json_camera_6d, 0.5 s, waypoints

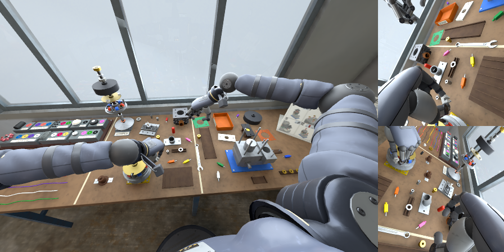R 45 -28 614, 0 70 71, -98 -13 12, 20, tips 17 22 106, 17 72 108, 6 43 74, -10 40 66, -21 39 60. L -140 138 550, -15 64 76, -50 61 -62, 5, tips 15 -32 124, 16 -59 125, 7 -45 63, -10 -42 56, -22 -42 51. Base. Head -24 45. Camera 1387, 0 -71 -71
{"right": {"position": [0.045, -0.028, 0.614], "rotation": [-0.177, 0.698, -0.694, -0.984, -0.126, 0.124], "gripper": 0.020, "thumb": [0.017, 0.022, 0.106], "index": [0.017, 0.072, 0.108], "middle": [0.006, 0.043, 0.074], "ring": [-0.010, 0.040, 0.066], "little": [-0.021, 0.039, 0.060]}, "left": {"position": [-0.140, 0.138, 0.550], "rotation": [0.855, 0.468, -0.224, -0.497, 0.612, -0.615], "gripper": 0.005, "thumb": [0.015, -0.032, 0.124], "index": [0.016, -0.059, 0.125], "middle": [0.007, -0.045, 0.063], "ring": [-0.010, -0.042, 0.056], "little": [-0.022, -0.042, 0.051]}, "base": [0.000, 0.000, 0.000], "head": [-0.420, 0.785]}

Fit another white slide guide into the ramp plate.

{"right": {"position": [0.045, -0.027, 0.614], "rotation": [-0.176, 0.698, -0.694, -0.984, -0.125, 0.124], "gripper": 0.021, "thumb": [0.017, 0.022, 0.106], "index": [0.016, 0.072, 0.108], "middle": [0.006, 0.043, 0.074], "ring": [-0.010, 0.040, 0.065], "little": [-0.022, 0.039, 0.059]}, "left": {"position": [-0.166, 0.127, 0.546], "rotation": [0.968, 0.001, 0.252, 0.180, 0.696, -0.695], "gripper": 0.000, "thumb": [0.016, -0.042, 0.121], "index": [0.018, -0.048, 0.122], "middle": [0.007, -0.045, 0.062], "ring": [-0.010, -0.042, 0.056], "little": [-0.021, -0.041, 0.052]}, "base": [0.000, 0.000, 0.000], "head": [-0.419, 0.785]}
